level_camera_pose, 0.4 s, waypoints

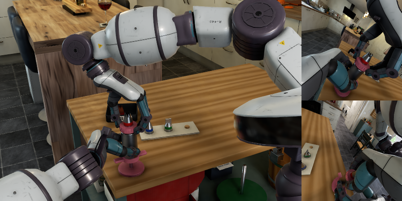R -74 488 854, -1 100 0, 94 1 -33, 41, tips 23 25 153, 30 87 154, 6 87 154. L -82 562 850, 70 47 54, 61 0 -79, 39, tips 20 -26 153, 30 -84 154, 6 -85 154. Camera 647, -1 44 90, 100 3 0
R482622464499600500594501467041t500500500i500500500m500500500 L479641463570547554561500421039t500500500i500500500m500500500

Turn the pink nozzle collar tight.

R481622463499600499581501441026t501526494i499484496m501491497 L480641463570546554561500421024t502467491i499521493m501511497
